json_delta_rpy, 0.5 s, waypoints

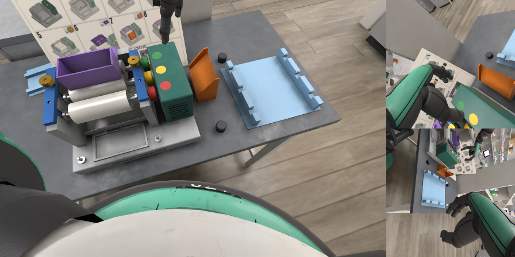R 332 -483 1123, 45 -4 -89, 16 99 3, 38, tips 15 21 124, 24 73 125, 6 73 125, -10 40 66, -21 39 60. L 451 116 1060, -1 16 -99, -100 1 1, 74, tips 15 -2 125, 24 -91 126, 6 -91 125, -10 -41 66, -22 -39 59. Base. Head 9 60. Camera 107 10 1297, 40 8 -91, 15 -99 -2

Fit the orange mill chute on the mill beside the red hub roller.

{"right": {"position": {"x": 0.1, "y": 0.1, "z": 0.0}, "thumb": {"thumb_x": 0.1, "thumb_y": -0.5, "thumb_z": 0.0}, "index": {"index_x": -0.2, "index_y": 0.5, "index_z": 0.3}, "middle": {"middle_x": 0.0, "middle_y": -0.4, "middle_z": 0.4}, "ring": {"ring_x": 0.0, "ring_y": 0.0, "ring_z": 0.1}, "little": {"little_x": 0.2, "little_y": 0.1, "little_z": 0.2}}, "left": {"position": {"x": 11.9, "y": -5.3, "z": -11.3}, "rotation": {"roll": 1.3, "pitch": -4.3, "yaw": -23.6}, "grip": 0.74, "thumb": {"thumb_x": 0.0, "thumb_y": -2.2, "thumb_z": 0.0}, "index": {"index_x": 0.0, "index_y": 1.0, "index_z": 0.0}, "middle": {"middle_x": 0.0, "middle_y": 2.0, "middle_z": 0.0}, "ring": {"ring_x": 0.0, "ring_y": 0.0, "ring_z": 0.2}, "little": {"little_x": 0.3, "little_y": 0.0, "little_z": -0.1}}}
